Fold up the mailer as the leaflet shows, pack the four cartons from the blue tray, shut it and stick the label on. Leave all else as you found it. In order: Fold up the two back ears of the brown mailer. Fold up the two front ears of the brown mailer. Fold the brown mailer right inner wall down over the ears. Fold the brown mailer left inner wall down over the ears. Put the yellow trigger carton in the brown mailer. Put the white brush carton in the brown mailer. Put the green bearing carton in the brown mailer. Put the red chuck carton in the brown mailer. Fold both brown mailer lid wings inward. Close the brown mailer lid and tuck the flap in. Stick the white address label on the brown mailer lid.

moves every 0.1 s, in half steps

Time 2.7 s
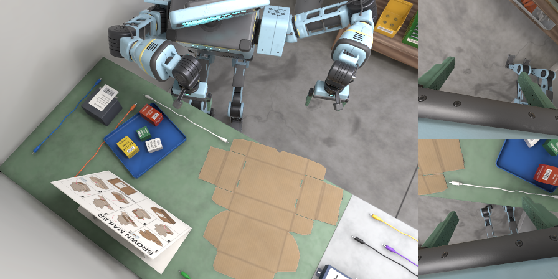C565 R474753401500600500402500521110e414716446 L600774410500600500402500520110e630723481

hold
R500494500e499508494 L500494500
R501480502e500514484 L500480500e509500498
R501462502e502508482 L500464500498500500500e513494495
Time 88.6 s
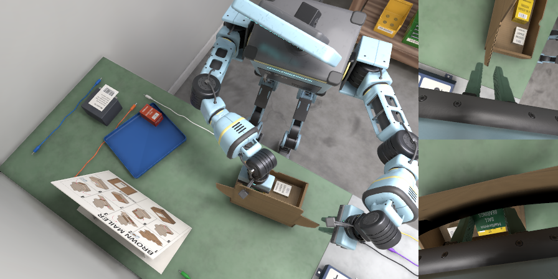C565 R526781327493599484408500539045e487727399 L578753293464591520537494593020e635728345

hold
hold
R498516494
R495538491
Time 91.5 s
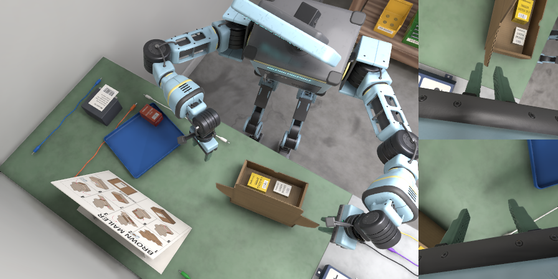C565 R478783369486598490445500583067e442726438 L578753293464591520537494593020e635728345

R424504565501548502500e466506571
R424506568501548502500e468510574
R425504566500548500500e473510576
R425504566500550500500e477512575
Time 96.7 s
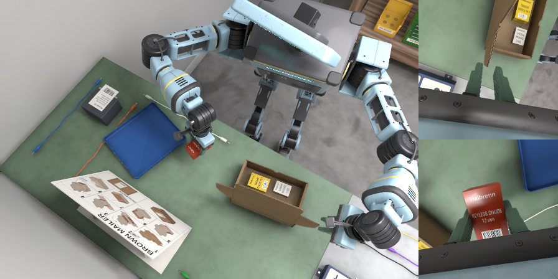C565 R479778368486598489435500576049e443723437 L578753293464591520537494593020e635728345

R578492434500446500500
R578494434502448499500
R582494433499452498500e554500433
R592496432499468498500e565494432
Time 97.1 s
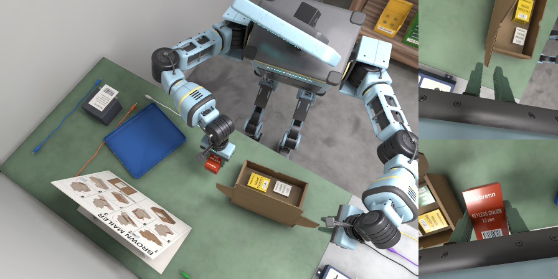C565 R496777353492599485411500545049e454723422 L578753293464591520537494593020e635728345

R602500432500484500500e583494424
R611502430
R614506430498500501500
R612502431
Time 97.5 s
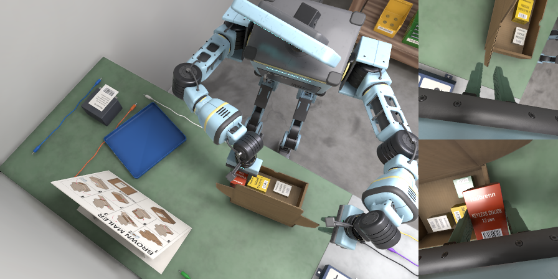C565 R520777338493599485408499538049e474723405 L578753293464591520537494593020e635728345

R613504433e624508445
R607504435e628508457
R603502439e632522464
R567502459
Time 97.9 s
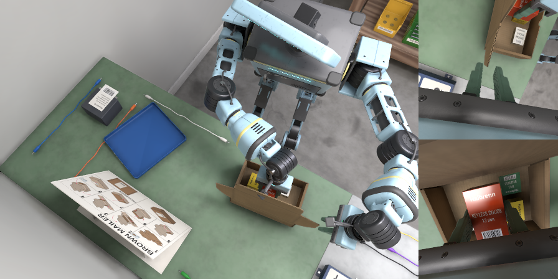C565 R543778324493599485408499539049e503727395 L578752293464591520537494593020e635728345

R528502484
hold
hold
hold
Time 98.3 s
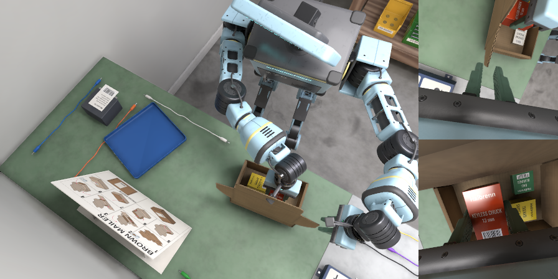C565 R547779322493599484408499539049e508728394 L578753293464591520537494593020e635727345

hold
R496516495
R495538494
R496568493
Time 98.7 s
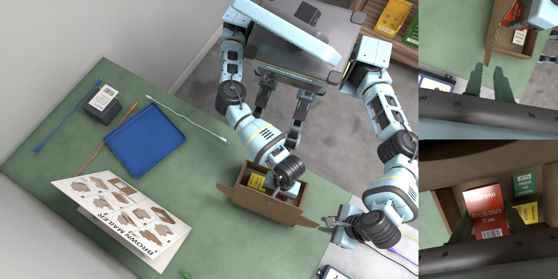C565 R546783321493598484408500539049e508731394 L578753293464591520537494593020e635727345

R499584496
R500578497
R499560498499500498512
R499536498
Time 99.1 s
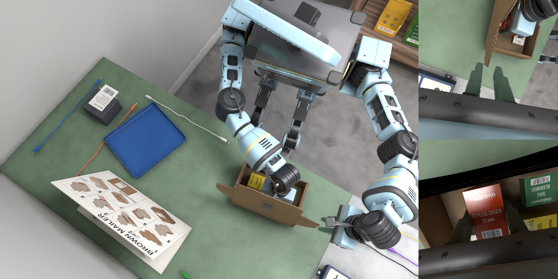C565 R546797320493598484408500539049e507740393 L578753293464591520537494593020e635727345

R498518501500500500500
hold
R500500500
hold
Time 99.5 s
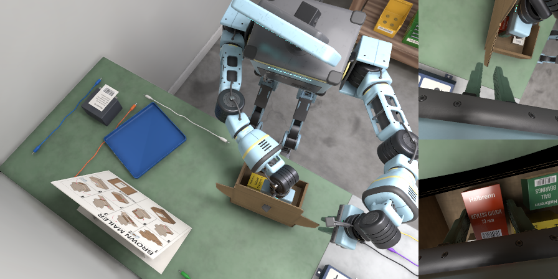C565 R546801320493598484408500539061e507741393 L578753293464591520537494593020e635727345

hold
hold
R500462500e500474500
R500426500e500452503
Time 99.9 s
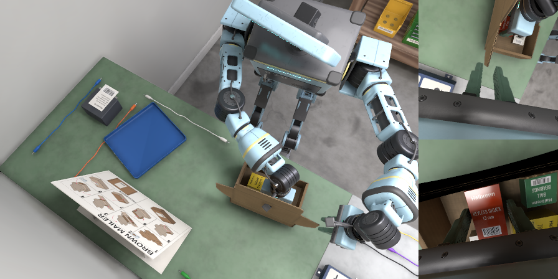C565 R546796320493598484408500539061e507739393 L578753293464591520537494593020e635728345

R502412506
R500420513498498501460
R470444526496482508460
R437470537492466515460
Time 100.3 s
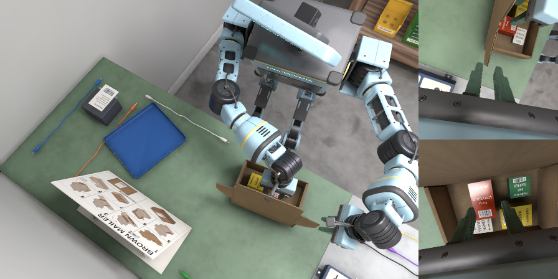C565 R542781324491598481405497531037e502729395 L579753293464591520537494593020e635728345

R417484547490456519460e387470533
R415484551490452519470e390466544
R418480551490452519500e397468551
R418484551490452522500e400476559
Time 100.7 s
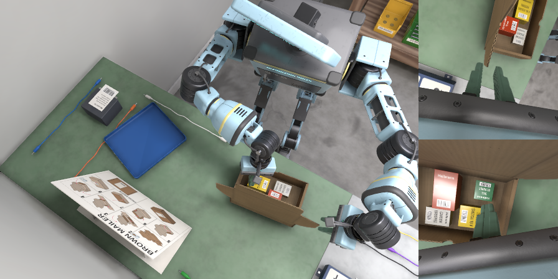C565 R524777335485594468401483497000e479723403 L578753293464591520537494593020e635728345

R416478550488452520500e405478565
R418482551490452519520e409484572
R423480542490452519500
R428474530490452519500
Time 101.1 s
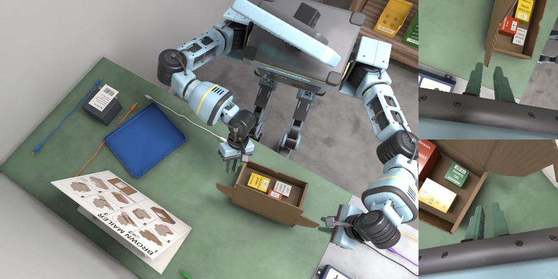C565 R506773345486588454412467465020e459719419 L578753293464591520537494593020e635728345

R446466504501450504500
R463460479515448487500
R475456458522448479500
R481454450520448478500
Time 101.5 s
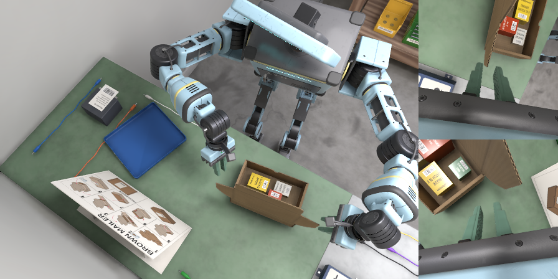C565 R498764339510592461430479432020e451721426 L578753293464591520537494593020e635728345

R487454451519450479500
R489460459516458481500e539502456
R490466467511466485500
R488468468510470487500
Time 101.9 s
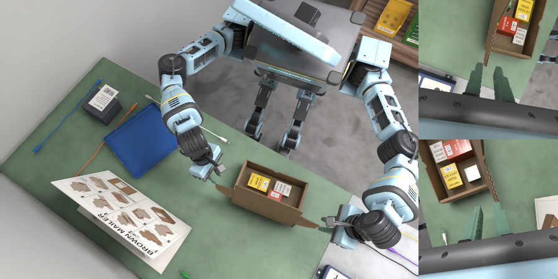C565 R496755331532592478452496413020e459723417 L578752293464591520537495593020e635727345

R489474472511472488500
R494482484506484492500
R498494494
R497498500498500501500
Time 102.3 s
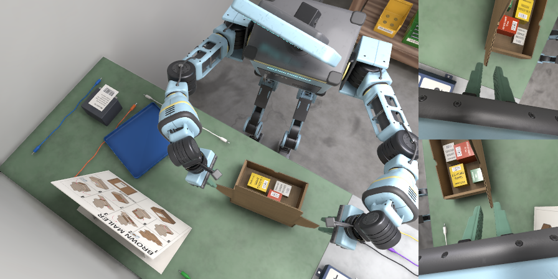C565 R495752328538591486461502408020e467723410 L578753293464591520537494593020e635728345

hold
R499502498500500500500 L500502500
R503510495502498499500 L490510501498504501500
R508520491504496499500 L481520503497508503500
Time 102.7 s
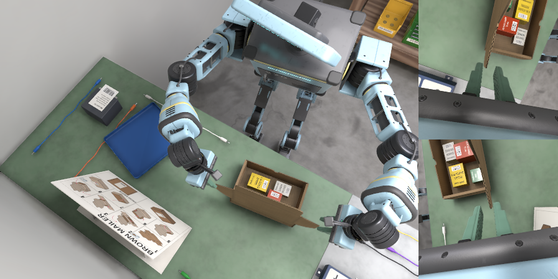C565 R495753328539591486462502407020e468723410 L577754293464591520539496592020e635728345

R513532491 L480530507497506503500
R518538493500498500500 L484536509
R515532496 L487532506
R509524498500500500500 L491524505
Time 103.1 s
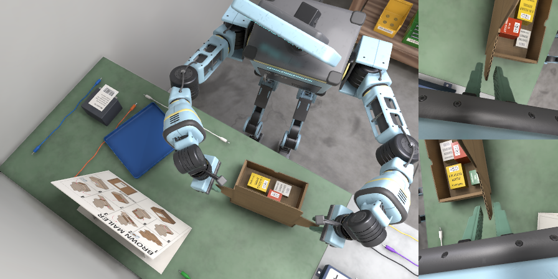C565 R498760326539591488463503407020e469727408 L573761295464591519540497591020e636732344

L494512502
R502504499
L500500500
R500500500500500500480 L503500500500500500480
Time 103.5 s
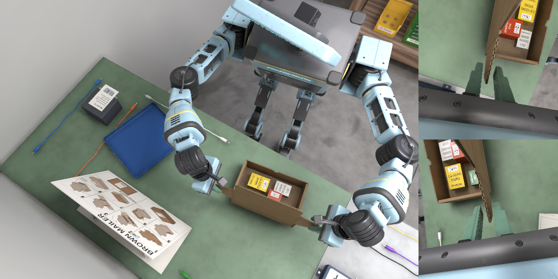C565 R499762326539591488463503407020e469728407 L573762295464591519540497592020e636733344

hold
L500500500
hold
hold
hold
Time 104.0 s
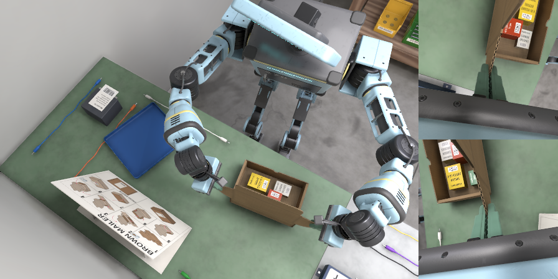C565 R499762326539591488463503407002e469728408 L573762295463591519540497592002e636733344

R504500507497516503500 L503500510496486501500
R507500518494532502500 L506500519493468501500
R514500525497550503500e448482547 L506500529494450502500
R519500526498566501500e458466546 L505500530498436501500
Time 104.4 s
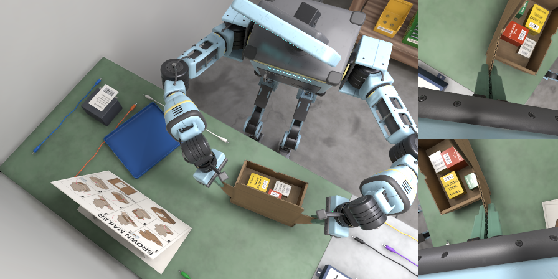C565 R501761330532591474438499421002e461726414 L575762299459591504512501599002e648736345

R524500525500572500500e473458539 L500500534498428501500
R527500522498574501500e489456528 L496500535498426501500
R530502519498576501500e504454515 L493500535498426504500e536488511
R531502515497574500500e520454502 L489500533498428504500e521484509
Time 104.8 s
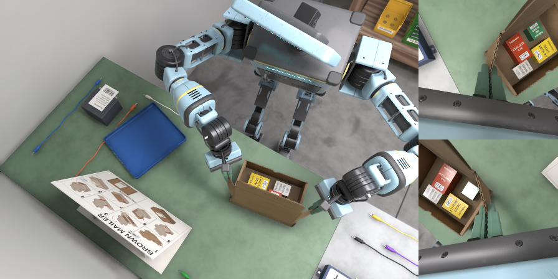C565 R506762334513590459406498466002e457717421 L574762306462590481458502591002e660735349

R533502511497574500500 L485500531497428505500
R535502507496576501500 L479502531495426507500
R536504506491574502500 L478504532492426509500
R536506506486570502500 L479506531490432513500
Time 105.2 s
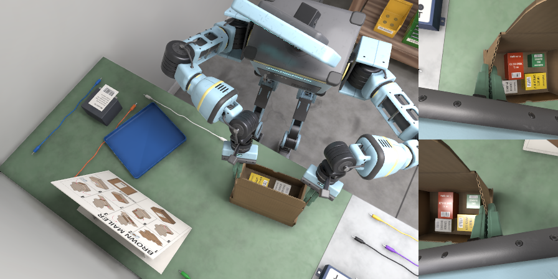C565 R512762336492588453401499515002e465708418 L571763312474588461420502559002e658732348

R533510508481558503500e556468476 L482508528485444516500e478492493
R529514512475542505500 L488512529479460518500
R524520519469526510500 L495518531473476520500
R519528526463510515500 L504528533463490521500
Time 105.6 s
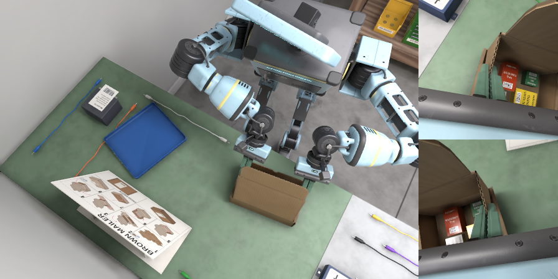C565 R519766340470574440413504548002e474703415 L569767318479575437404497529002e656733348

R516536528457502521500 L509534532457500521500
R515540527456500522500 L509538532454502520500
R514540522460498521500e545518464 L508538528460502521500e517548504
R511536517469498516500e544522465 L504534520469504516500e511540504
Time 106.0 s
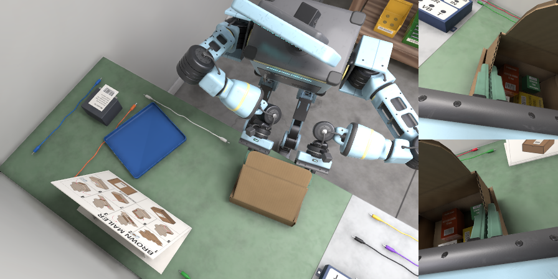C565 R521774345463550422412507547002e480705410 L571774324472550418405494529002e661743349

R509528511481498511500 L500526516481504511500
R507516502492500506500 L498514510
R504506499501500502500 L495504504501504502500
hold
hold
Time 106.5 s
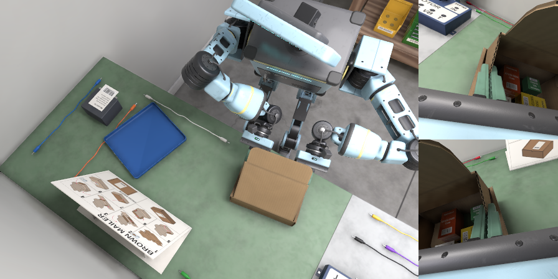C565 R522777347461540417412508546002e484708407 L572777325470539413405493530002e661747349

R503504497505496503520
R502504499511494504500
R501502502516492500500
R502492506517494496500 L498502501
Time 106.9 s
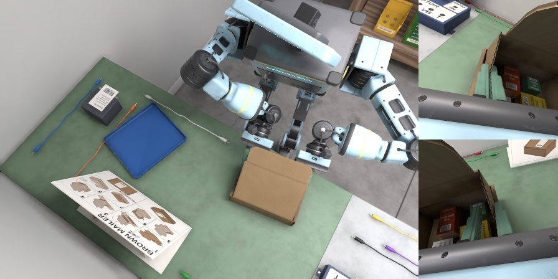C565 R522777347463544418410505543022e483707408 L572777326469540414405493531002e661747349

R507480523523496493500
R515468537524494498514
R519462531505484522500e500478513
R518462519483472548500e521496490
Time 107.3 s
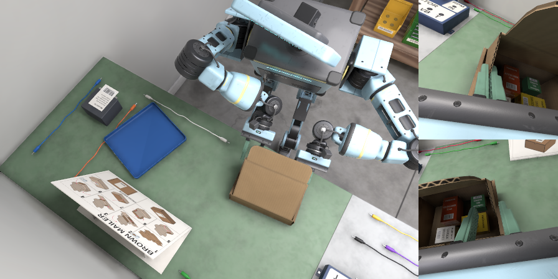C565 R524771353467553422407497537036e480701412 L572777326468540414405493531002e661747349

R519462513472464563500e538498483
R522460513469464566500
R524460513468464564500e548486488
R527460514468464564500e539492490
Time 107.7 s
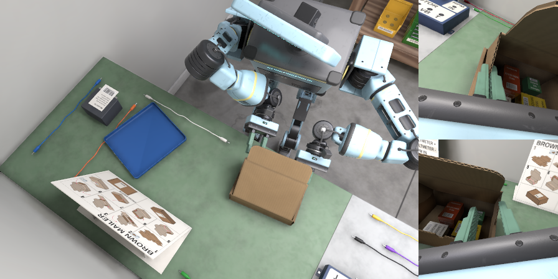C565 R529763356473518405411458517036e489699410 L572777326468540414405493532002e661747349

R528462511471464564500e520500493
R532460507472464566500e497506497
R539452496478466566500e477498509
R544448484481468571500e466488521
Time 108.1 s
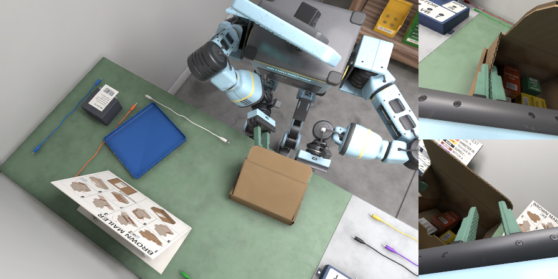C565 R536754358498491400438422508036e489699410 L572777326468540414405493531002e661747349

R547444478483468572500e459480532
R548446480483468572500e453478540
R548448480484468571500e448480544
R549452474485470568500e450488540
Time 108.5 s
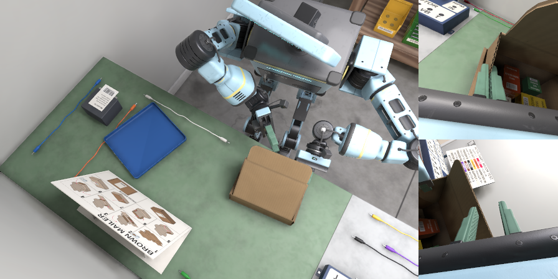C565 R547742353528485405485402511036e480695417 L572777326468540414405493532002e661747349

R554466449489478549500e468516509
R554486428495488525500e486546475
R535508449e487558466
R514524486498498501500e482556473
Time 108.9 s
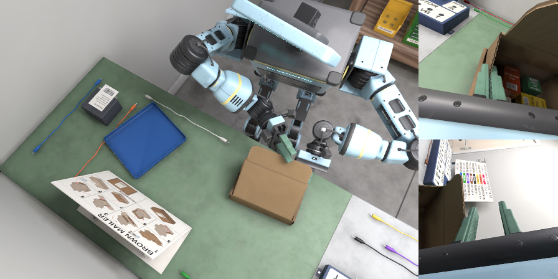C565 R557738342541488409507402516035e475701415 L572777326468540414405493532002e661747349

R505534512491498505500e488552476
R506538516484498509500e501540476
R503530510488498505500
hold
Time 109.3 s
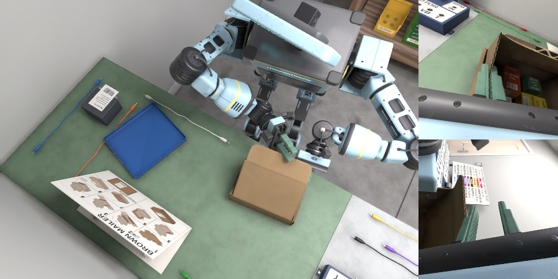C565 R558743346543482412511404525035e474709411 L572778326469539414405494531002e661748349

hold
hold
R500508500487498506500 L501500502504504499520
R502508506473496512500 L505500503506506495500
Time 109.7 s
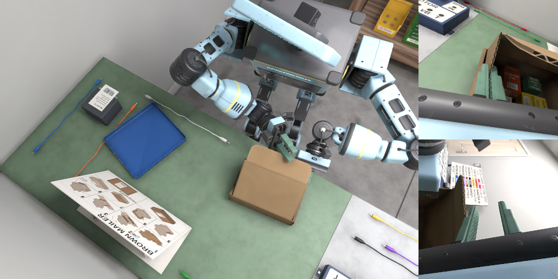C565 R558743346544479413513405530035e474710411 L572777326468540414406494532003e661747349

R502510509472494513500e495532488 L505500506512506492500
R502508506476494512500e488534492 L504494507515506490500
R500506503485498507500e490526495 L511482519521504488500
L525470529528504484500
